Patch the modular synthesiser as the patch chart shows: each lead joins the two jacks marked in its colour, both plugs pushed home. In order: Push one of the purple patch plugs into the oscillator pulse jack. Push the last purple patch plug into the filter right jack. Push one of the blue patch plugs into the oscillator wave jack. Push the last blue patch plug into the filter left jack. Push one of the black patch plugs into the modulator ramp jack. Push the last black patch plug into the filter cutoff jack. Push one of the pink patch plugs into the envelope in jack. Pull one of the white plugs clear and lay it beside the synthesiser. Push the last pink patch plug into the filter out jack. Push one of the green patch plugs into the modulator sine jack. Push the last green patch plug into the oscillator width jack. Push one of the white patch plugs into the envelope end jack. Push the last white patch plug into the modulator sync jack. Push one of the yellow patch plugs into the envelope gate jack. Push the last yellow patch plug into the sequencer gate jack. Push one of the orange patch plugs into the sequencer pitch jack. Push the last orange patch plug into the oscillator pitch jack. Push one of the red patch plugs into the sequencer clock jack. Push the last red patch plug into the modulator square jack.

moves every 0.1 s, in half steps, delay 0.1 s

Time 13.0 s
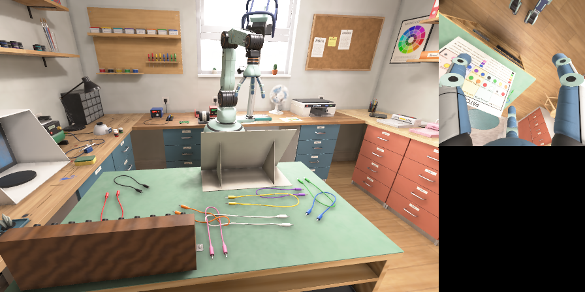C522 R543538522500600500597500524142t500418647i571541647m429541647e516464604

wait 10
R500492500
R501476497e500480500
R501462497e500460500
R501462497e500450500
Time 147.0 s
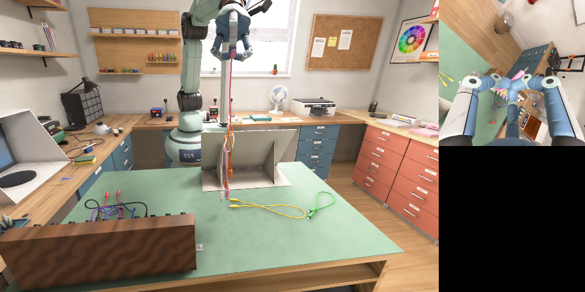C522 R509497376497572431412465467001t500491633i506503629m492506633e472463497

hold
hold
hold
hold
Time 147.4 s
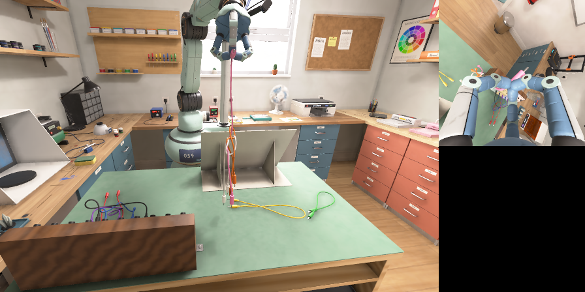C522 R509497376497572431412465467001t500491633i506503629m492506633e472463497

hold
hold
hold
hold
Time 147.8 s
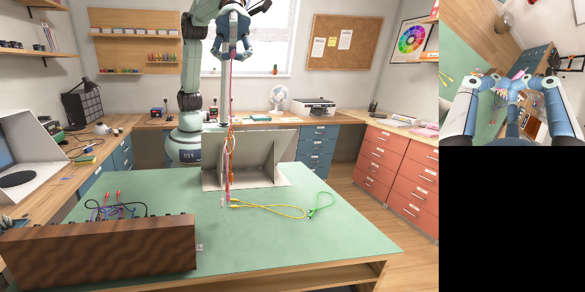C522 R509497376497572431412465467001t500491633i506503629m492506633e472463497

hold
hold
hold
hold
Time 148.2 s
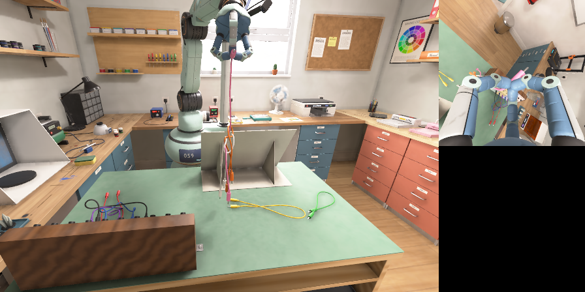C522 R509497376497572431412465467001t500491633i506503629m492506633e472463497

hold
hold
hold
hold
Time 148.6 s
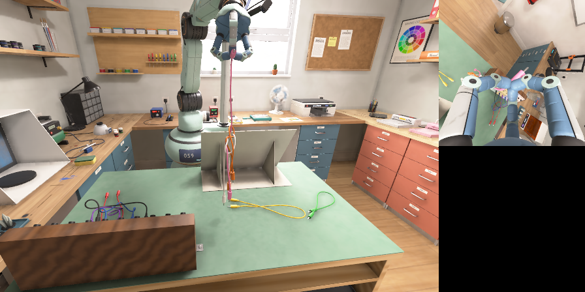C522 R509497376497572431412465467001t500491633i506503629m492506633e472463497

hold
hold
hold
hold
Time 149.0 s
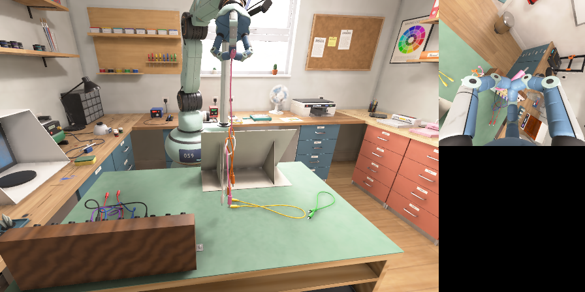C522 R509497376497572431412465467001t500491633i506503629m492506633e472463497

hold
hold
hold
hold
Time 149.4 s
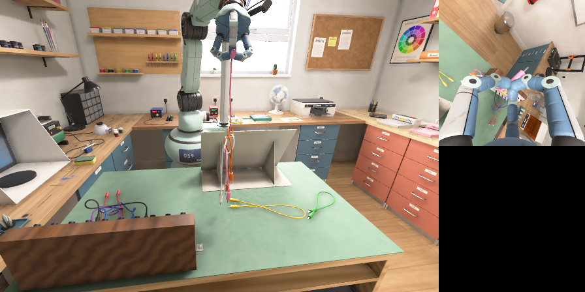C522 R509497376497572431412465467001t500491633i506503629m492506633e472463497

R485510517503500501500
R468522534505500504500
R453530548510500508500
R444536553516496509500
